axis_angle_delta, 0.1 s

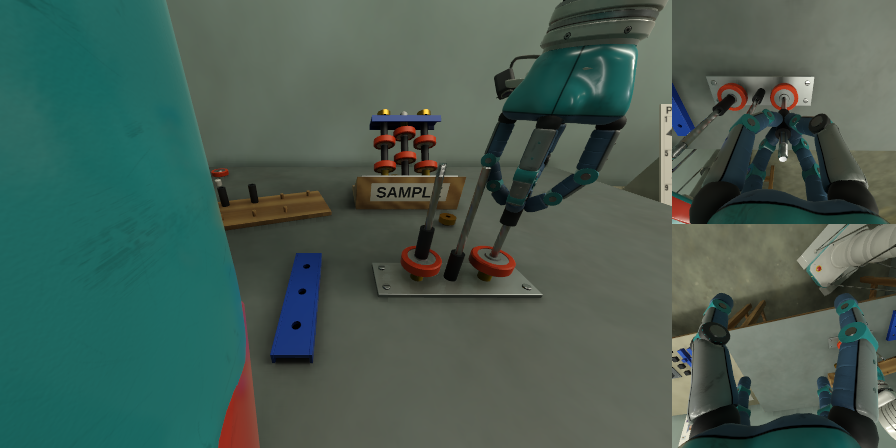R 447 -184 368, 0 0 -100, 0 100 0, 126, tips 0 -73 123, 72 0 123, 0 72 123, -72 0 123. L 410 162 121, -1 0 -100, 98 22 -1, 9, tips 0 11 123, 12 0 123, 0 -12 123, -11 0 123. Base. Head 58 30. Camera 125 77 216, 46 74 -50, 85 -53 0

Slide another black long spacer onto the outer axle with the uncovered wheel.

right position: 0.0 0.0 0.0
left position: 0.0 0.0 -2.6; rotation: -0.56 -0.83 0.04 0.2; gripper: 0.0; thumb: 0.0 -0.1 -0.1; index: -0.2 0.0 -0.1; middle: 0.0 0.3 -0.2; ring: 0.2 0.0 -0.1
base: 0.0 0.0 0.0
